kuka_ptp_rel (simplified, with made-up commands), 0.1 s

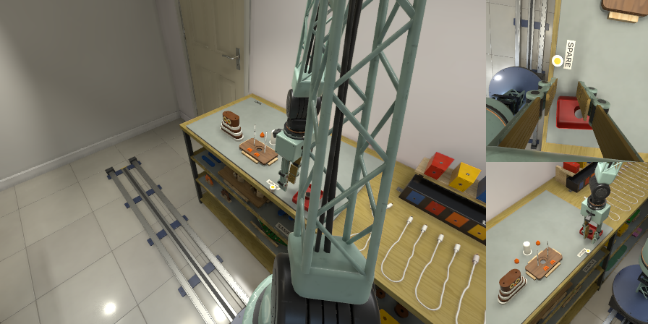R joints 50 28 141 -4 12 -45, 336 -367 86, -1 -1 -100, 0 -100 1, 44. Torso joints 92. Camera 41 154 727, 53 -50 -68, -68 -73 0

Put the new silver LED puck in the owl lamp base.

PTP_REL {A1 -1.70, A2 0.21, A3 -0.39, A4 0.01, A5 0.18, A6 1.69}
